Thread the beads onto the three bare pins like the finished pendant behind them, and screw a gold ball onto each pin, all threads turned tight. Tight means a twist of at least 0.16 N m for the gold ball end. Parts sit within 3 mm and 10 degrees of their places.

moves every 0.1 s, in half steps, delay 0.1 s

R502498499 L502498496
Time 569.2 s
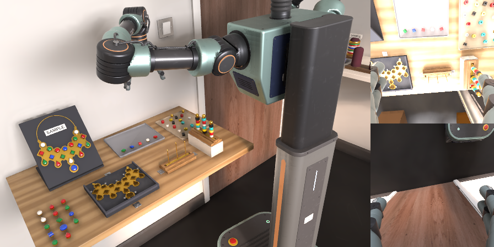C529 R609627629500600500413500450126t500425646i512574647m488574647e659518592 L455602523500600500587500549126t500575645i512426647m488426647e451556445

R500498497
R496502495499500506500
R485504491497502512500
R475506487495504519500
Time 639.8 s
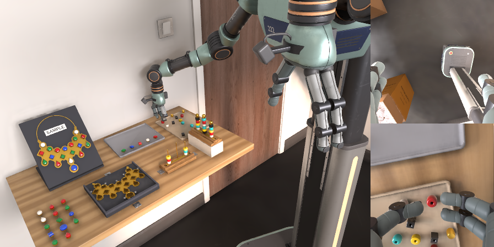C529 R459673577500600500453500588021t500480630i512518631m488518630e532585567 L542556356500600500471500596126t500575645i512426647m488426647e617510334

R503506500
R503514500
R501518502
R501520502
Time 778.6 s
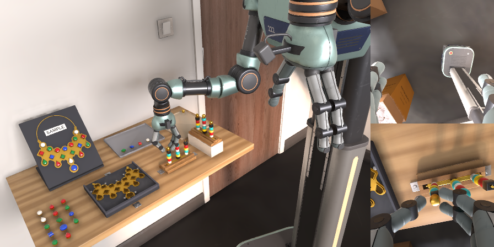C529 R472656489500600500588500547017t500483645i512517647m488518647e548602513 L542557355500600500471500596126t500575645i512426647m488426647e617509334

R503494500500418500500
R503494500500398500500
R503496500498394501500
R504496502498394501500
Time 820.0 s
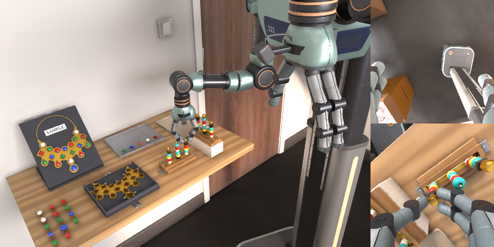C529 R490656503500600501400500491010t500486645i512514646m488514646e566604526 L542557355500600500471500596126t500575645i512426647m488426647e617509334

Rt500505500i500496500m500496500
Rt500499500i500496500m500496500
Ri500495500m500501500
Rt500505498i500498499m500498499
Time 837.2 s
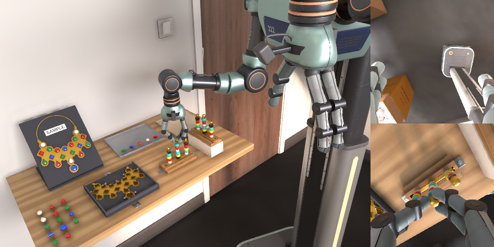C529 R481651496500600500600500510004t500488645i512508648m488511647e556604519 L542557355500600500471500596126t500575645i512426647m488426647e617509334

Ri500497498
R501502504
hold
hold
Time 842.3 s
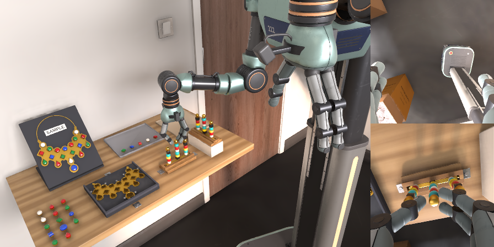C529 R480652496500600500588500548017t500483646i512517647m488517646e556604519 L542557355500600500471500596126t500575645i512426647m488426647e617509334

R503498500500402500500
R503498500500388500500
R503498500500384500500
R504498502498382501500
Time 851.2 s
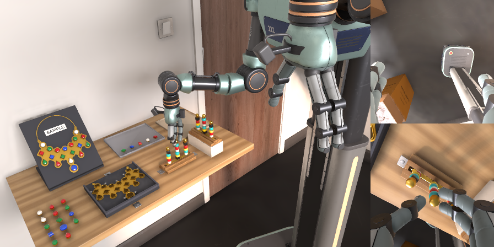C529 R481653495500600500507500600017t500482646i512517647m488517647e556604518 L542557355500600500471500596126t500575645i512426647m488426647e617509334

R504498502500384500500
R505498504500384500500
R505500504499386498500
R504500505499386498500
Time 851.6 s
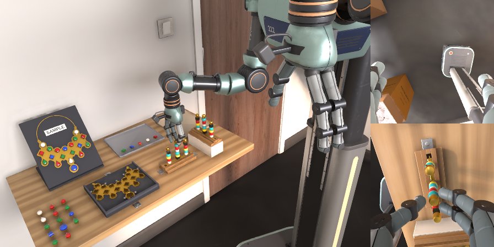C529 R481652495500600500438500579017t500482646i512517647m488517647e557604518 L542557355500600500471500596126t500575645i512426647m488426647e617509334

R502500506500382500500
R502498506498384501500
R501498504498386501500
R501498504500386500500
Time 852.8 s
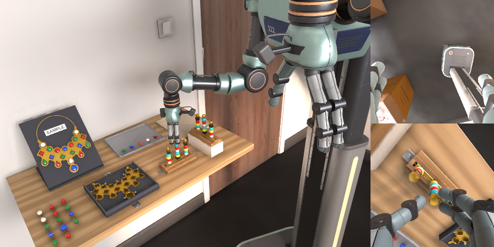C529 R481652497500600500505500400017t500482646i512517647m488517647e556604519 L542557355500600500471500596126t500575645i512426647m488426647e617509334

R498500501500384500500
R498500501500384500500
R500498500500382500500
R500498500500384500500
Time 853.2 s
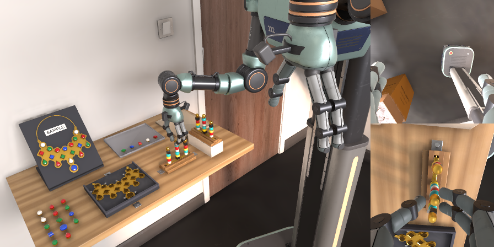C529 R480653496500600500579500438017t500482646i512517647m488517647e556604519 L542557355500600500471500596126t500575645i512426647m488426647e617509334

R500498500500386500500
R500498500500402500500
R500498500500444500500
hold
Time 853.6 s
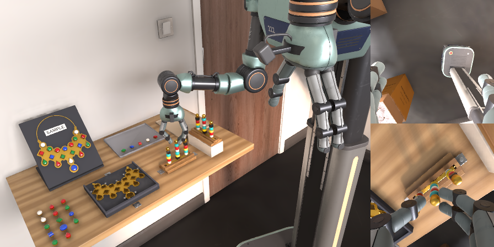C529 R480652496500600500600500507017t500482646i512517647m488517647e556604519 L542557355500600500471500596126t500575645i512426647m488426647e617509334

hold
Rt500504500i500498500m500496500
Rt500506500i500495500m500494500
Rt500506500m500494500
Rt500506500i500495500m500494500
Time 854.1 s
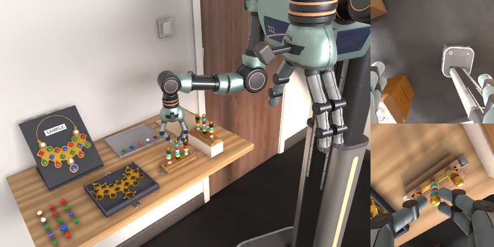C529 R480652496500600500599500510012t500485646i512515647m488514647e556604518 L542557355500600500471500596126t500575645i512426647m488426647e617509334

Rt500506500i500500499m500494500
Rt500502499i500498499m500498499
Rt500505497i500496498m500496497
R502500503t500506496i500493498m500495497
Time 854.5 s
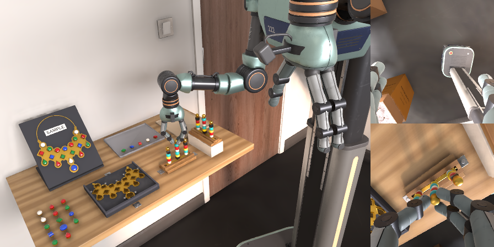C529 R480652496500600500600500510006t500489646i512513646m488511647e556604518 L542557355500600500471500596126t500575645i512426647m488426647e617509334

R502500503500502500500i500494498
R502498503500538500500
R501500504498582501500
R502500506498610501500t500507497
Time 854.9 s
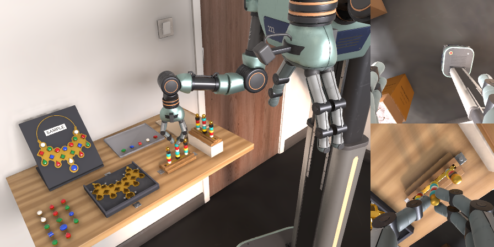C529 R480653496500600500598500482004t500490645i512512646m488510647e556604519 L542557355500600500471500596126t500575645i512426647m488426647e617509334

R502500506500616500500
R504500505500618500500t500507497i500494498m500494498
R505500504500618500500t500508497
R505500504500618500500i500493498
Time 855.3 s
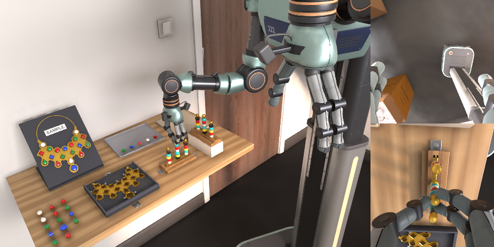C529 R480653497500600500552501415004t500490645i512512646m488509646e556604519 L542557355500600500471500596126t500575645i512426647m488426647e617509334

R504500502500616500500
R504500502498614501500
R504500502498616501500
R504500502500618500500
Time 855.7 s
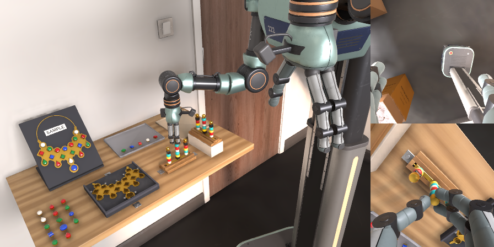C529 R481653497500600500481500402004t500490645i512512646m488509646e557604519 L542557355500600500471500596126t500575645i512426647m488426647e617509334

R503500500500616500500
R503500500500614500500
R503500500500616500500
R502500499500616500500
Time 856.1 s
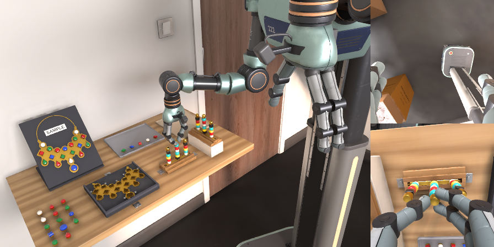C529 R481653496500600501414500448004t500490645i512512646m488509646e557604519 L542557355500600500471500596126t500575645i512426647m488426647e617509334

R502500499500616500500
R502500499500616500500
R502500499500616500500
R499500498500618500500
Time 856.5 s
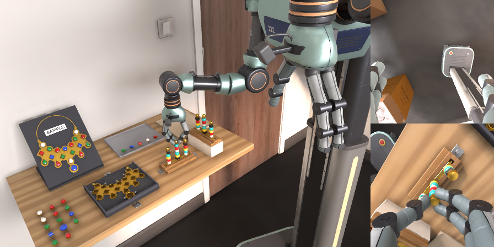C529 R482653496501600500405501531004t500490645i512512646m488509646e557604518 L542557355500600500471500596126t500575645i512426647m488426647e617509334

R497500500500614500500
R498500501500616500500
R498500501501616502500
R498500501501616502500
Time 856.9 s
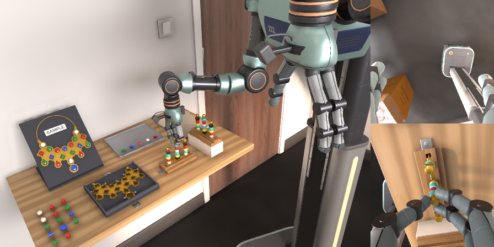C529 R481653495501600500459500591004t500490645i512512646m488509646e556604518 L542557355500600500471500596126t500575645i512426647m488426647e617509334

R498500501500616500500
R498500504498614501500
R498500504500616500500
R499500506500616500500
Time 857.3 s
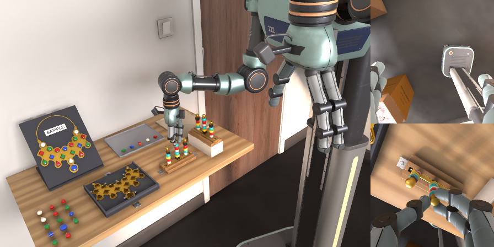C529 R480653495500600500541500591004t500490645i512512646m488509646e556604518 L542557355500600500471500596126t500575645i512426647m488426647e617509334

R499500506500612500500
R501500504500576500500
R501500504500532500500
hold
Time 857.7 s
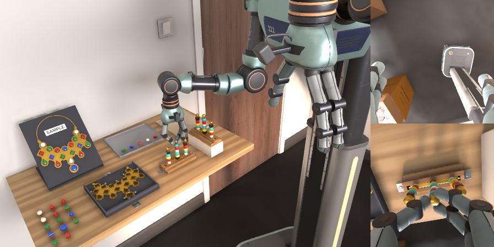C529 R480653495500600500588500547004t500490645i512512646m488509646e556604518 L542557355500600500471500596126t500575645i512426647m488426647e617509334

hold
Ri500495498m500496499
Rt500503498i500498499m500498499
Rt500499500i500501500m500501500
Rt500498500i500502500m500502500
Rt500497500i500503500m500503500
Rt500496500i500504500m500505500
R501498502t500495500i500505500m500506500
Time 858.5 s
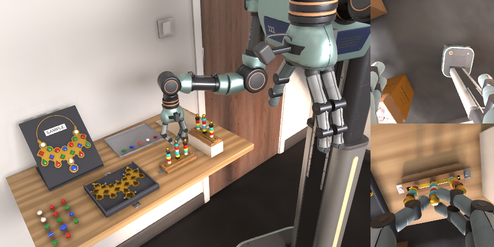C529 R480653496500600500589500546008t500487646i512514646m488511646e556604519 L542557355500600500471500596126t500575645i512426647m488426647e617509334

Ri500502500
R501498502500496500500
R501498502500462500500i500499500
R503496500500420500500
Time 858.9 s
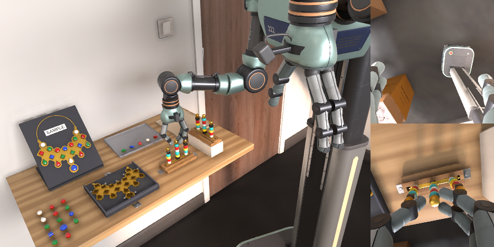C529 R480653496500600500588500547017t500482646i512517646m488516647e556604518 L542557355500600500471500596126t500575645i512426647m488426647e617509334

R504496499498392501500
R506498501498386501500
R504498502500388500500
R504498502500386500500
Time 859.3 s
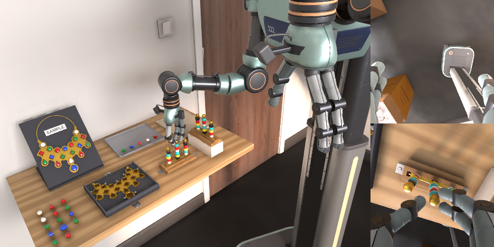C529 R481653495500600500538500592017t500482646i512517646m488516647e556604518 L542557355500600500471500596126t500575645i512426647m488426647e617509334

R504500502500386500500
R504500502500384500500
R504498505500384500500
R504498505500384500500
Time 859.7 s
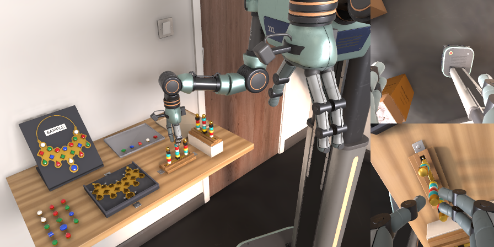C529 R481653495500600500459500591017t500482646i512517646m488516647e557604518 L542557355500600500471500596126t500575645i512426647m488426647e617509334

R504500505500388500500
R504500505499386498500
R502498506499386498500
R501498504500384500500
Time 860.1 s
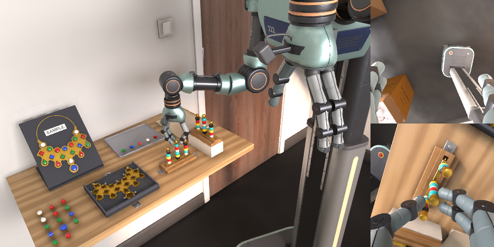C529 R482653496500600500405500531017t500482646i512517646m488516647e557604518 L542557355500600500471500596126t500575645i512426647m488426647e617509334

R499498506500384500500
R501500504500384500500
R499500506500386500500
R499500506500384500500
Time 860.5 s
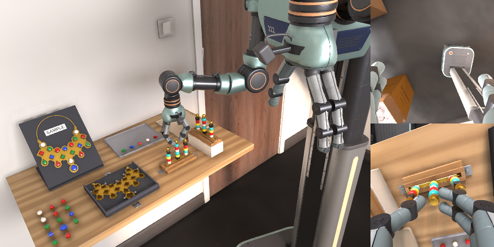C529 R481653496500600501419501441017t500482646i512517646m488516647e557604519 L542557355500600500471500596126t500575645i512426647m488426647e617509334

R498498504500384500500
R500498503500384500500
R500498503500386500500
R498498501499390498500
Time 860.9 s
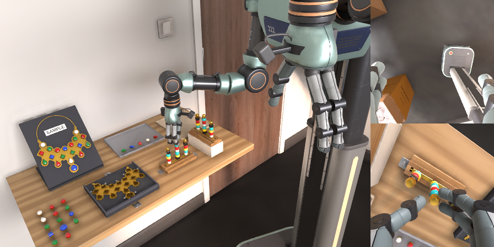C529 R481653497500600501480501402017t500482646i512517646m488516647e557604519 L542557355500600500471500596126t500575645i512426647m488426647e617509334

R498498501499424498500
R500500503500466500500
hold
hold
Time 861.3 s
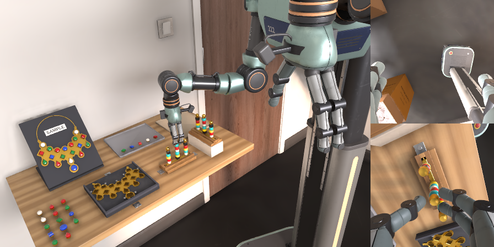C529 R480653497500600501534500406017t500482646i512517646m488516647e556604519 L542557355500600500471500596126t500575645i512426647m488426647e617509334

Rt500503500i500498500m500498500
Rt500505500i500496500m500495500
Rt500505500i500496500
Rt500505500i500496500m500495500
Rt500505500i500495500m500495500
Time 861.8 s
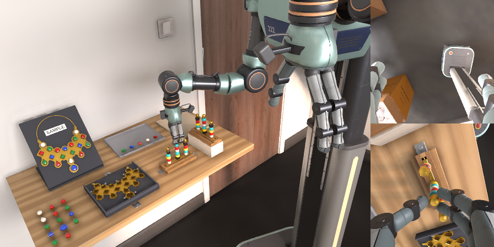C529 R480653497500600501534501406010t500486646i512514646m488513647e556604519 L542557355500600500471500596126t500575645i512426647m488426647e617509334

Rt500501500m500499500
Rt500502499i500499500m500498499
Rt500507497i500496498m500495498
Rt500512494i500493496m500491496
Rt500514494i500491496m500490496
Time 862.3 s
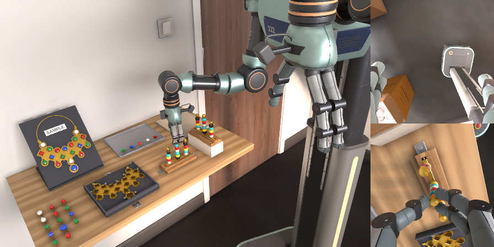C529 R480653497500600501534501406005t500489645i512511646m488511647e556604519 L542557355500600500471500596126t500575645i512426647m488426647e617509334

R501498502498502501500i500491496m500490496
R502498503498538501500
R505498504500582500500i500490496
R505500504500606500500t500510496i500491497m500492497
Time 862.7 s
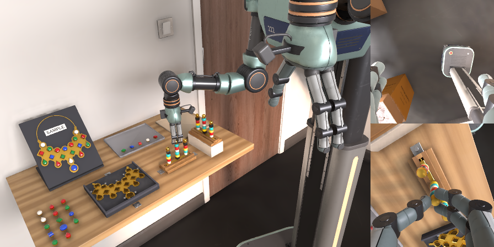C529 R481653497500600500516500401003t500491645i512511646m488510646e557604519 L542557355500600500471500596126t500575645i512426647m488426647e617509334

R504500502500614500500t500507497i500493498m500494498
R503500500500616500500i500494498
R504500499500616500500
R504500499500616500500
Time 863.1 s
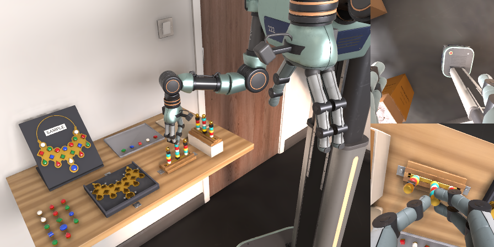C529 R481653496500600500439500421003t500490645i512510646m488510646e557604519 L542557355500600500471500596126t500575645i512426647m488426647e617509334

R503500500500616500500
R502500499500614500500
R502500499500616500500
R500500500500612500500t500509496
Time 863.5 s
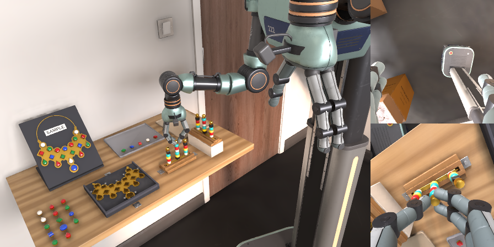C529 R482653496500600500400500492003t500490645i512510646m488510646e557604518 L542557355500600500471500596126t500575645i512426647m488426647e617509334

R500500500500614500500t500508497
R500500500500614500500
R500500500500616500500
R498500501500616500500t500509496m500493497
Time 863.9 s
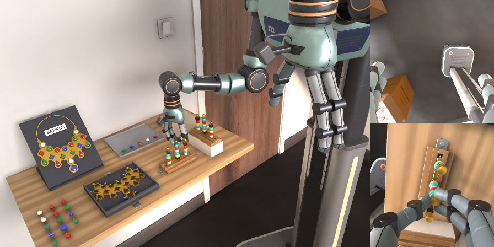C529 R481653495501600500427500568003t500490645i512510646m488510646e557604518 L542557355500600500471500596126t500575645i512426647m488426647e617509334

R498500501501614502500t500510495i500493497m500492497
R498500501501614502500t500511495i500492497
R500500503500612500500t500510495
R502498503500476500500t500507497i500495498m500494498
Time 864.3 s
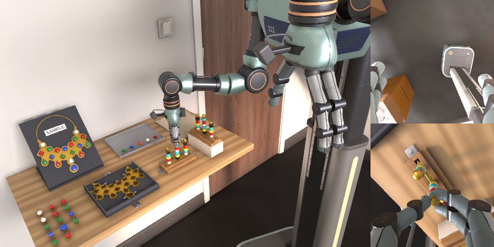C529 R481653495500600500502500600002t500491645i512510646m488510646e557604517 L542557355500600500471500596126t500575645i512426647m488426647e617509334

hold
hold
Ri500493497
hold
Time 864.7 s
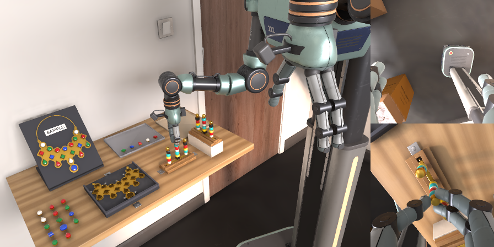C529 R481653495500600501480499598003t500490645i512512646m488509646e557604517 L542557355500600500471500596126t500575645i512426647m488426647e617509334

Rt500505498i500494498m500497499
Rt500502500i500498500m500499500
R501496502498500501500t500499500i500501500m500501500
Rt500498500i500502500m500502500
R500494503t500497499i500503499m500504499
R500482503t500496500i500504500m500504500
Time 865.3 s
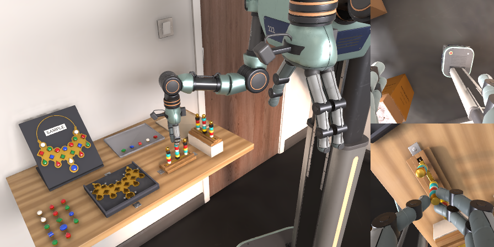C529 R481653495500600500480500598006t500489646i512514647m488510646e557604518 L542557355500600500471500596126t500575645i512426647m488426647e617509334

R501474502t500497500i500503500m500504500
R501480502t500497500i500501500m500503500
Ri500499500
Rm500502500
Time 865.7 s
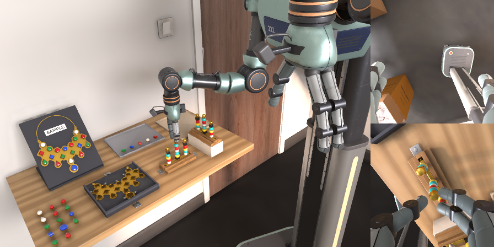C529 R481649495500600500480500598014t500484645i512517647m488514646e556604517 L542557355500600500471500596126t500575645i512426647m488426647e617509334

R502500503t500499500
Rt500499501i500500501m500502501
Rt500490503i500510503m500510503
Rt500473506i500528505m500529506
Rt500455503i500542502m500542503
Rt500452497i500544498m500543498
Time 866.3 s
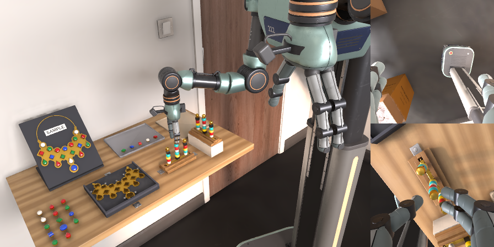C529 R481649495500600500480500598035t500473649i512526650m488526650e556604517 L542557355500600500471500596126t500575645i512426647m488426647e617509334

Ri500533495m500533494
Rt500483495i500520495m500520495
Ri500509497
Rt500497499i500504499
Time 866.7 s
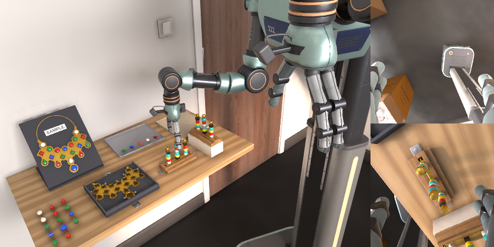C529 R481649495500600500480500598126t500426646i512571647m488572647e556604517 L542557355500600500471500596126t500575645i512426647m488426647e617509334

R501498502500492500500t500504500i500495500m500495500
R501500502500458500500t500512500i500488500m500488500
R501502502500424500500i500488500m500488500
R501502502499408498500t500510499i500489499m500489499
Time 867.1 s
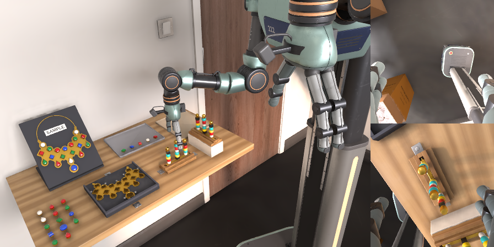C529 R481649495500600500469500595120t500430646i512567647m488568647e556604517 L542557355500600500471500596126t500575645i512426647m488426647e617509334

R501502502499406498500t500507500i500489500m500489500
R500500503500406500500t500506500i500489500m500488500
R500500503500404500500t500506500i500488500m500488500
R501502502498406501500t500506500i500488497m500488497
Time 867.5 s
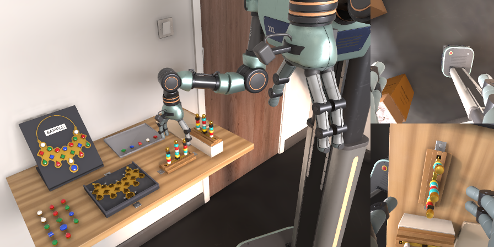C529 R481650495500600500416500555095t500442646i512553647m488553647e556604517 L542557355500600500471500596126t500575645i512426647m488426647e617509334

R501502502498406501500t500507499i500488492m500488491
R502502503500406500500t500508500i500487486m500487486
R502500503500408500500t500509498i500489487m500489487
R501500502500408500500t500510494i500490491m500489492
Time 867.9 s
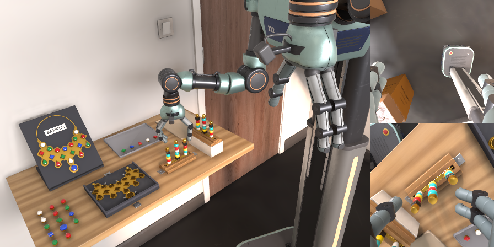C529 R481650495500600500401500489070t500450646i512537639m488536639e556604517 L542557355500600500471500596126t500575645i512426647m488426647e617509334

R501502502500406500500t500510491i500490497m500490497
R501502502500404500500t500510487i500490499m500489499
R501502502500406500500t500511489i500489500m500495500
R501500502500406500500t500509493i500495500m500495500
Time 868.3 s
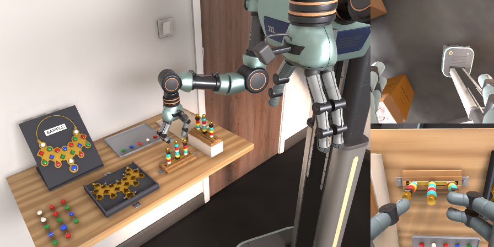C529 R481651495500600500430500428044t500463637i512524631m488524631e556604517 L542557355500600500471500596126t500575645i512426647m488426647e617509334

R501500502500406500500t500507497i500496500m500495500
R501502502500406500500t500506500m500496500
R501502502500406500500t500505500
R502502503500406500500t500507500
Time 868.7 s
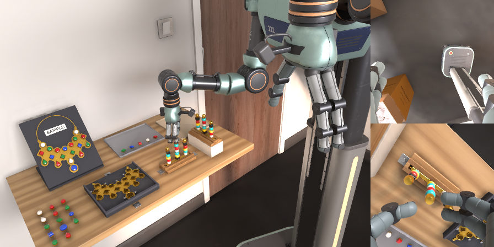C529 R481651495500600500491500400028t500473629i512518631m488518631e556604517 L542557355500600500471500596126t500575645i512426647m488426647e617509334

R502502503500408500500t500506500
R500502503500408500500t500505500
R500500503500406500500t500501499i500498499m500498499
R501500502500406500500t500502498i500496499m500496499
